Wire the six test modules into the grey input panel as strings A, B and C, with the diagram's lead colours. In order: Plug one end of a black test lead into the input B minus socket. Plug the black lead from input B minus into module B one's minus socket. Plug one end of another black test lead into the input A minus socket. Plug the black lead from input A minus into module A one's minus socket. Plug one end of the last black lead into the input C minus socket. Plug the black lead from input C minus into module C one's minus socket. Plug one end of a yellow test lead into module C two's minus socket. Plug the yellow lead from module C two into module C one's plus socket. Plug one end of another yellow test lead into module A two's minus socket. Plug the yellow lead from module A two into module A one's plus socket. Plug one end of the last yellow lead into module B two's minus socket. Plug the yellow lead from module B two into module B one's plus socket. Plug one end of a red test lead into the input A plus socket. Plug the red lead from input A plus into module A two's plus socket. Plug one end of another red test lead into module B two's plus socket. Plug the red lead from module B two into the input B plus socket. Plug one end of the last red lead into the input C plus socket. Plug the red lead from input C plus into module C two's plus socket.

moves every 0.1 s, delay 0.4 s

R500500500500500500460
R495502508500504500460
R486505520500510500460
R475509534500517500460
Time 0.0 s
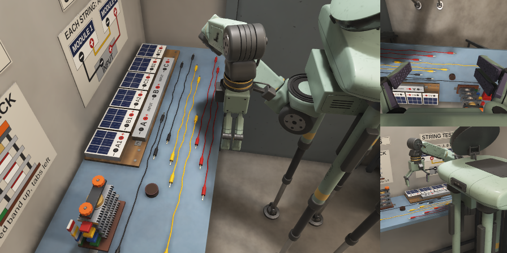C546 R522634375500600500489500401120e517614455

R467512543500522500460
R464513549501525500460e522513538
R461514553501527500460e528509538
R460513554500527500460e537499536
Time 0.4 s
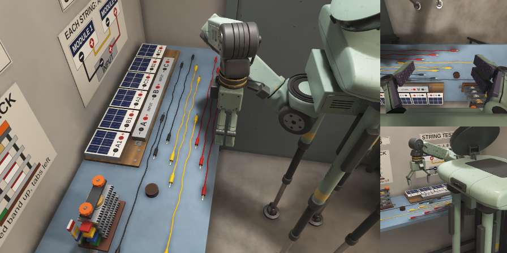C546 R517635383500600500476500403103e519617462

R461514553500527500460e534499529
R461513553501527501460e526503522
R460514553501527501463e518508518
R461515552500527501500
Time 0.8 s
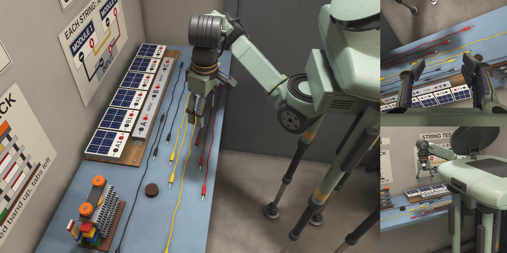C546 R503640400501600500447500415071e526621474

R462518551501528501500
R464526548501528501500
R467536543501530501500
R474546534500529501500
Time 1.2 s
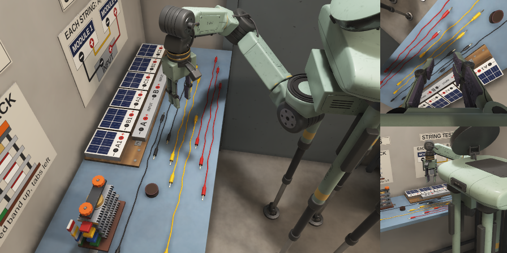C546 R486646422501600500419500441034e537623484

R482553524501527501500
R488555515501524501500
R494548507500519501500
R498538502500513501500
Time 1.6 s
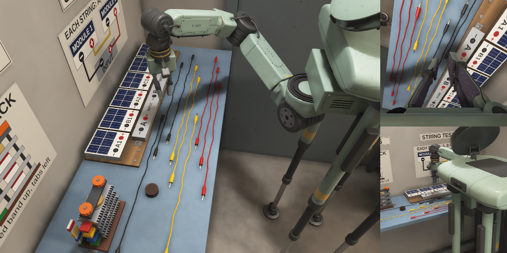C546 R472658440501600500402501479020e540627489

R500528500500509500500
R500518499500505500500
hold
hold
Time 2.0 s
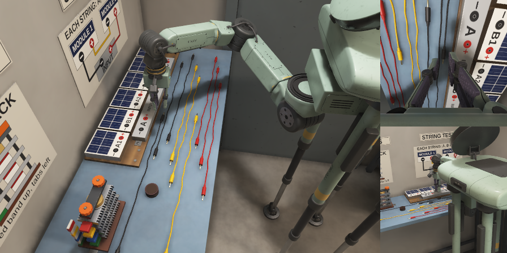C546 R468679446500600500400500510020e542635493

hold
R500501499
R499507498
R499514496
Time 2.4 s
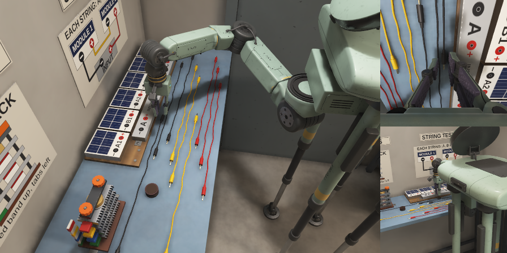C546 R468685446500600500401500516020e542639495

R499518495
R499518496
R499515498
R499510499
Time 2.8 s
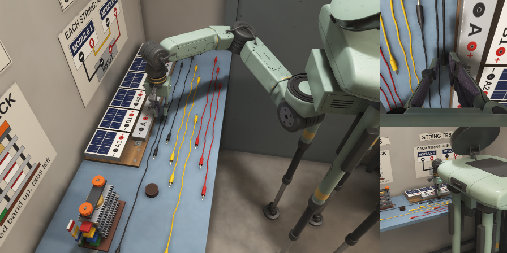C546 R468687445500600500401500516020e542639495

R500506500
R500503500500500500489
hold
hold
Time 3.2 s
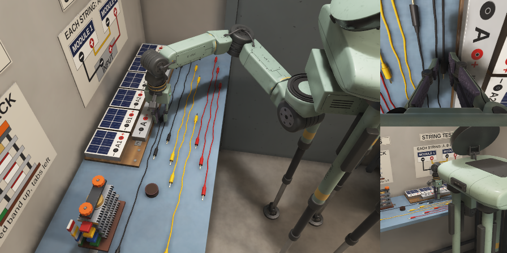C546 R467693444500600500401500516020e541642495

R500501500
hold
hold
R500498500500501500497
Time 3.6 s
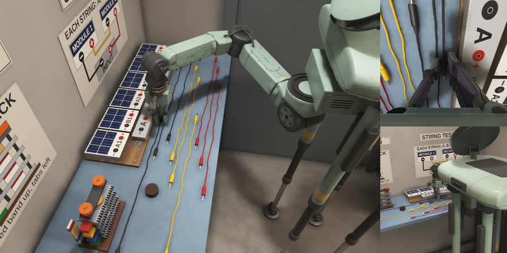C546 R467694444500600500401500516012e541643495

R499485501498505501497
R498469503496511501500
R497452506494517502500
R496442508492521503500
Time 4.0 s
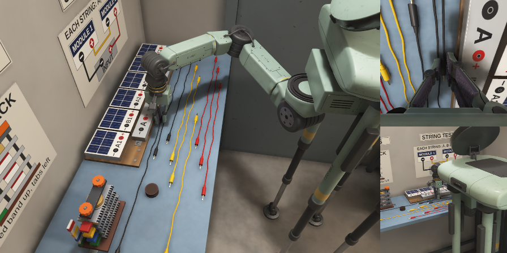C546 R467694444500600500401500516012e541643495

R495440511489525506500
R493446513487528507500
R491457516486529509500
R490467518487528511500
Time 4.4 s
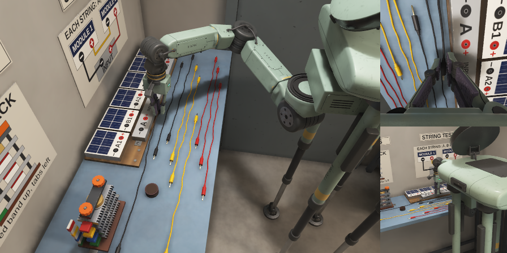C546 R466680445498600494406500533011e543639495

R489478520488528513500
R489485521489528515500
R488493523490528517500
R488497524491528518500
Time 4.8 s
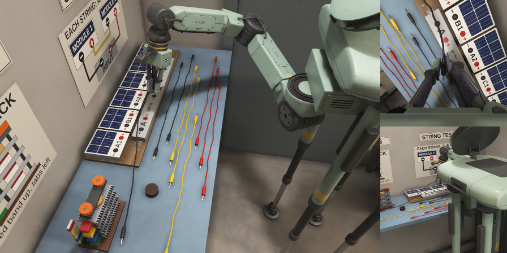C546 R463660451482596480425500566011e550632497

R489503523493527518500
R489509523495527518500
R490518522497526518500
R490526520499526518500
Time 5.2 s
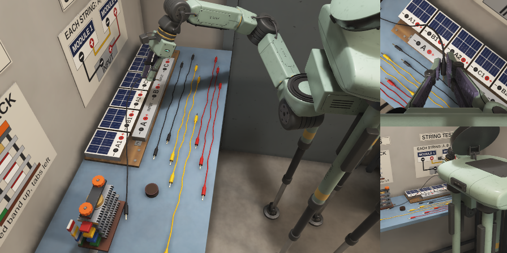C546 R458654460454586478457499590012e563635502

R493533514500521515500
R496536509501516512500
R498533505501511508500
R499524502501507505500
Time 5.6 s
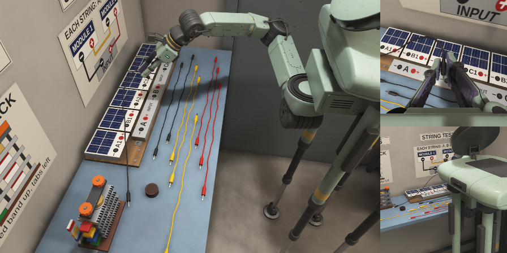C546 R453661470426568499498500600012e579640506

R500513500
R500505500
hold
hold
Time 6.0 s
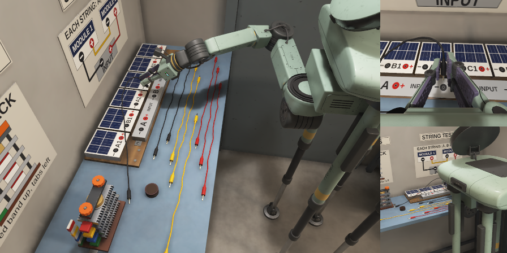C546 R452672472419558512514500599012e581645507

R504505500
R507510500
R507511500
R505509500
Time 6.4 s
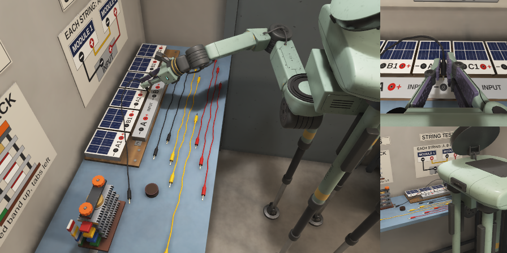C546 R452675472419557513516500599012e581648508

R502506500
R501506499
R500506499
R500506500
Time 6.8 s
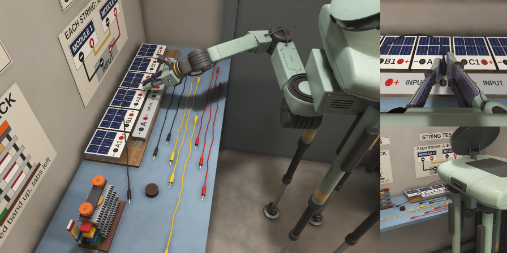C546 R454678472419557513516500599012e582650508

R501503500499501498500
R503501500499501496500
R505500499499500494500
R506500499499500493500
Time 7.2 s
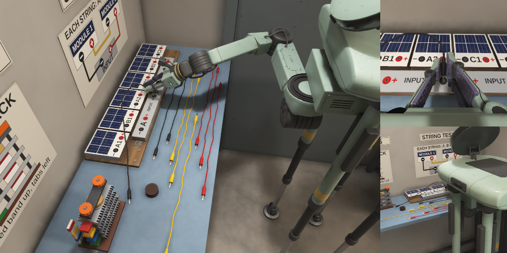C546 R455680472419557513516499599012e583651508

R506500499498500493500
R506500499498500493490
R506501499498500493500
R506501499499500493500e498485497
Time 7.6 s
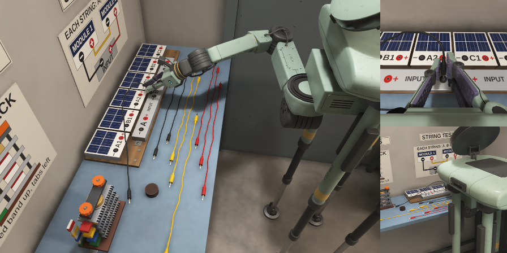C546 R456679472422561513516500599012e582650508

R506501499499500493500e498486497
R505501499499500494500
hold
hold
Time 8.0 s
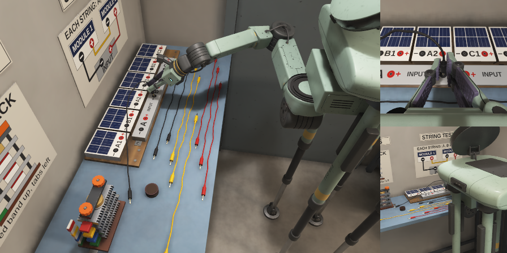C546 R458679472427567512516500599011e582645507

R501501500
hold
R501505500
R501510500
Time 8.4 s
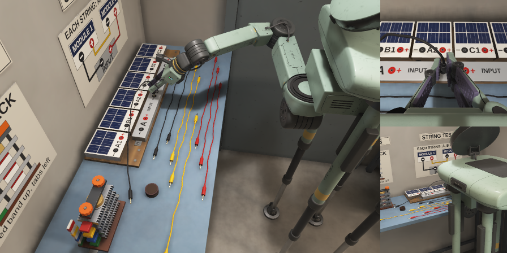C546 R459679472431571511516500599011e581642506

R501513500
R501513500
R500515500
R500514500
hold
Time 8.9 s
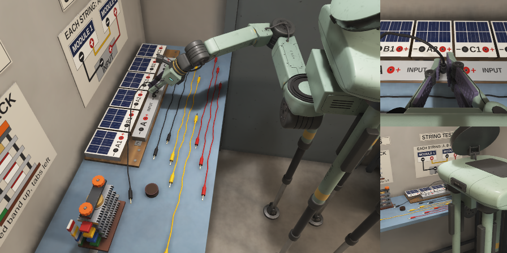C546 R459680471431571511516500599011e581642507

hold
R500508501
R500504501
R500501501
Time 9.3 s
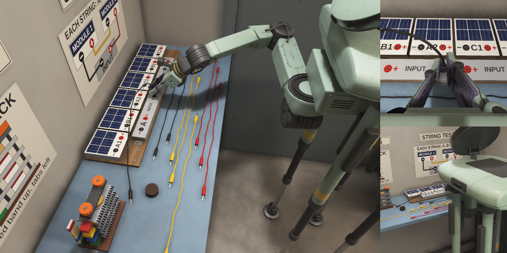C546 R459682471430570512516499599011e582644507

R500499501
hold
hold
R500498500500501500510
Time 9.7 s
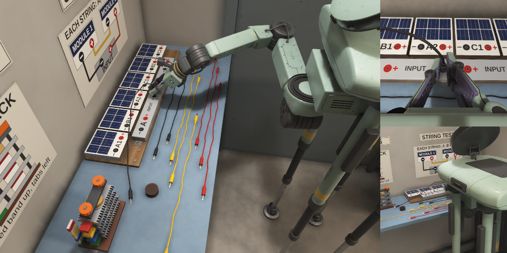C546 R459683471430571511516500599011e582644507

R500498500500501500509
hold
R500501500
R501498500
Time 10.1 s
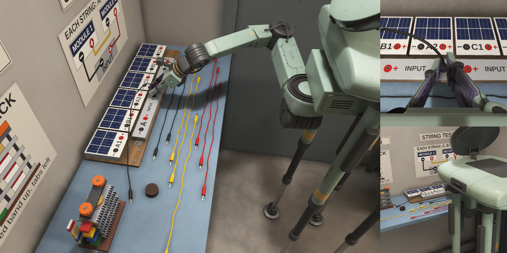C546 R459683471431572511516500599011e581643507

R505486499500501499500
R511470497500502497500
R515454491499504495500
R516446483498507494500
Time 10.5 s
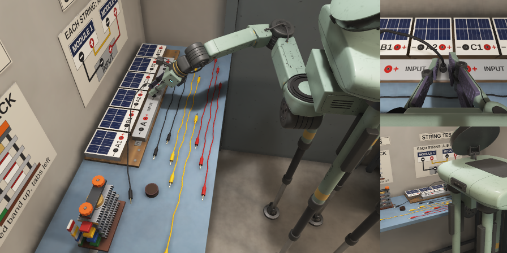C546 R459682472431572512517500599020e581643507

R511448468497512491500e468470488
R505457454497515489500e439486488
R497472442496518488500e423485480
R492485436495519488500e423475467
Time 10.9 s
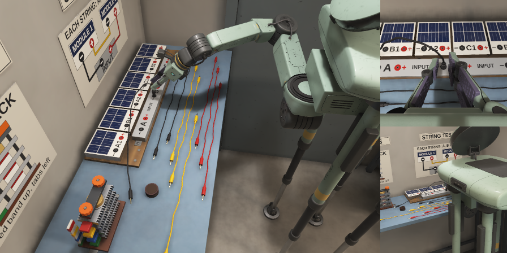C546 R464668469435575514521500598020e582632503

R488494432494520489500e423480460
R487499431493519489500e428484454
R486502433493518490500e438486451
R486500432492519490500
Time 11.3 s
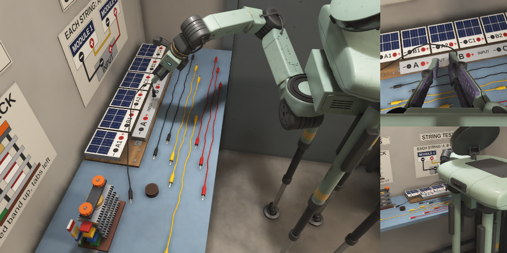C546 R466654454448583521538500592020e563627499

R486500431491519491500
R485501432491519492500
R485503432490519493500
R486506432489519494500
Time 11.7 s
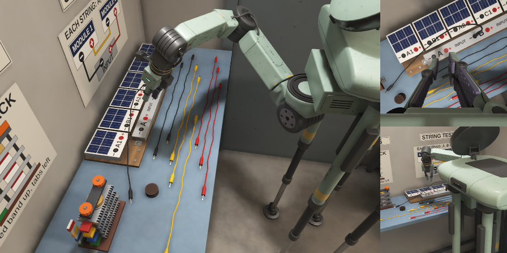C546 R461652423471592525564500577020e529617474

R485516435489520495500
R485528441489520496500e472522461
R486543454490519497500
R489552467491516498500
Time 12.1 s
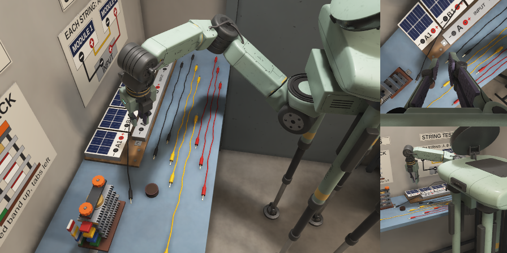C546 R456652399487597519581499559020e517616457

R492553481493513499500
R494547491495509500500
R496536497497506500500
R497526499498504500500
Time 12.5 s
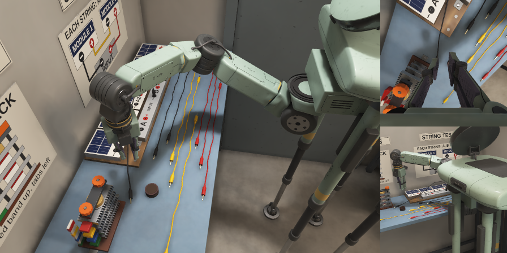C546 R451665373499600506595499531020e504626439

R499513500
hold
hold
hold
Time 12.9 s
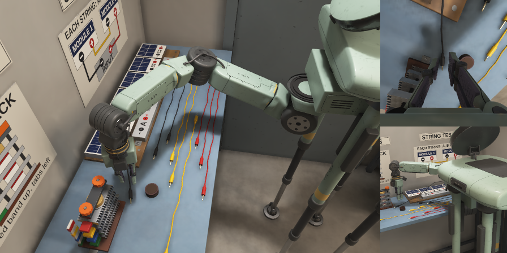C546 R449682369500600501598499520020e502632440

R500507498
R500514496
R501519496
R501518497
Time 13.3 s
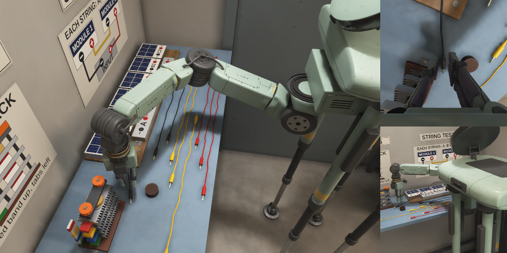C546 R448685369500600500598500519020e502634441

R501515498
R500511499
hold
R500502500500500500488
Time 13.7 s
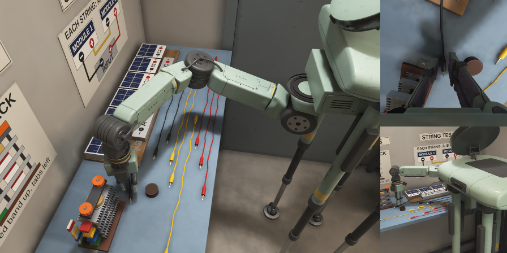C546 R449691368500600500598500519020e501636441

hold
hold
hold
R500497501500499500500
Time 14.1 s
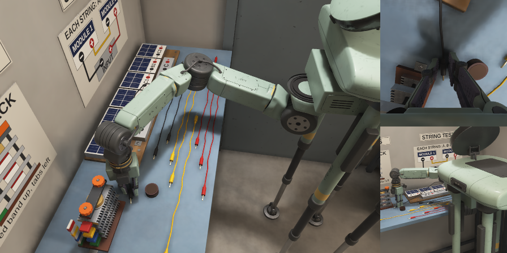C546 R449694367500600500598500519020e501638441

R499484503502496501500
R498468507504492501500
R497450512507487502500
R496441517509483503500
